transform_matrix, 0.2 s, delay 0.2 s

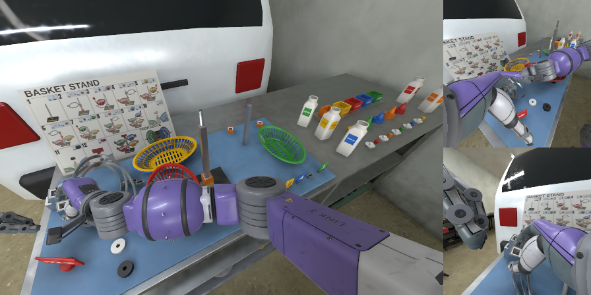R 464 343 864, 6 72 -69, 87 30 39, 35, tips 15 22 125, 23 72 125, 6 72 126, -10 40 66. L 315 331 949, -17 -47 -87, -94 35 0, 96, tips 15 12 123, 21 -106 124, 4 -106 125, -13 -107 122. Base. Head -11 44. Camera 180 -16 1273, 71 -14 -69, -19 -98 0
right matrix: -0.485 0.872 0.063 0.464 0.626 0.296 0.721 0.343 0.610 0.389 -0.690 0.864; gripper: 0.035; thumb: 0.015 0.022 0.125; index: 0.023 0.072 0.125; middle: 0.006 0.072 0.126; ring: -0.010 0.040 0.066
left matrix: -0.301 -0.938 -0.170 0.315 -0.814 0.345 -0.467 0.331 0.496 -0.002 -0.868 0.949; gripper: 0.096; thumb: 0.015 0.012 0.123; index: 0.021 -0.106 0.124; middle: 0.004 -0.106 0.125; ring: -0.013 -0.107 0.122
base: 0.000 0.000 0.000
head: -0.195 0.760

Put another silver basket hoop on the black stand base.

right matrix: -0.483 0.873 0.063 0.465 0.627 0.295 0.721 0.343 0.611 0.388 -0.690 0.860; index: 0.024 0.072 0.125; middle: 0.006 0.072 0.125; ring: -0.010 0.040 0.065
left matrix: -0.301 -0.938 -0.170 0.315 -0.814 0.345 -0.467 0.331 0.497 -0.002 -0.868 0.948
